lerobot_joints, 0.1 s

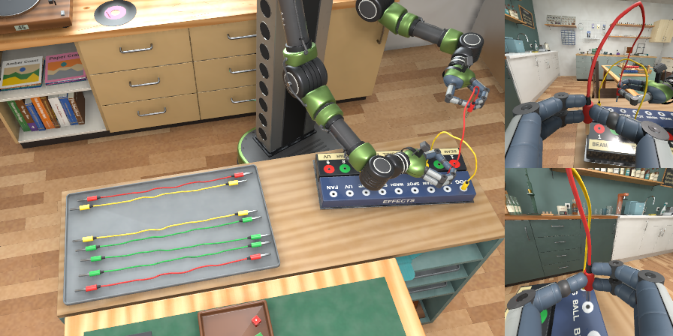R joints 0 17 65 80 -87 -7, 656 -12 136, 66 73 -14, 75 -66 11, 4, tips 0 -10 126, 12 11 131, -12 11 131. L joints 18 -11 105 83 -84 5, 545 154 195, 90 -43 -9, -44 -90 -6, 4, tips 0 9 126, 12 -11 131, -12 -12 131. Torso joints 617. Base. Camera 1029 -925 1269, -49 32 -81, 55 84 0
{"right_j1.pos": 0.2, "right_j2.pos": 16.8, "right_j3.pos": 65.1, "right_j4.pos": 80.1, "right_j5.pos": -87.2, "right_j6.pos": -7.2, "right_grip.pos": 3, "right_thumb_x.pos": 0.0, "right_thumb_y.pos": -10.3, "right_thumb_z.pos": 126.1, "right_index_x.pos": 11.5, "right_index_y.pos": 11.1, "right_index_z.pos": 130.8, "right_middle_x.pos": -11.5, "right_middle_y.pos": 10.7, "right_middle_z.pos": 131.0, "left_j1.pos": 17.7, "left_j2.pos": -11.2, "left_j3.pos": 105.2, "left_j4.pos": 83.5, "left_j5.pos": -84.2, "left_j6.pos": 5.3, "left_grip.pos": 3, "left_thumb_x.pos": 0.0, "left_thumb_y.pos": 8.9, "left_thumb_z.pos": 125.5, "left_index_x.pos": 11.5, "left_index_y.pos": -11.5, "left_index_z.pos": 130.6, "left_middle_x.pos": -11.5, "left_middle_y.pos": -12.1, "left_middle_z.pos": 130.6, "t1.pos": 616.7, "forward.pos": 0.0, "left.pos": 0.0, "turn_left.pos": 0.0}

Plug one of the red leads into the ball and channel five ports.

{"right_j1.pos": -1.2, "right_j2.pos": 19.7, "right_j3.pos": 57.1, "right_j4.pos": 79.8, "right_j5.pos": -84.6, "right_j6.pos": -12.6, "right_grip.pos": 0, "right_thumb_x.pos": 0.0, "right_thumb_y.pos": 3.7, "right_thumb_z.pos": 117.1, "right_index_x.pos": 11.5, "right_index_y.pos": -2.9, "right_index_z.pos": 121.8, "right_middle_x.pos": -11.5, "right_middle_y.pos": -4.3, "right_middle_z.pos": 122.0, "left_j1.pos": 17.7, "left_j2.pos": -11.2, "left_j3.pos": 105.2, "left_j4.pos": 83.5, "left_j5.pos": -84.2, "left_j6.pos": 5.3, "left_grip.pos": 0, "left_thumb_x.pos": 0.0, "left_thumb_y.pos": -7.4, "left_thumb_z.pos": 113.8, "left_index_x.pos": 11.5, "left_index_y.pos": 4.7, "left_index_z.pos": 120.1, "left_middle_x.pos": -11.5, "left_middle_y.pos": 5.7, "left_middle_z.pos": 120.1, "t1.pos": 616.8, "forward.pos": -0.1, "left.pos": -0.3, "turn_left.pos": 0.0}
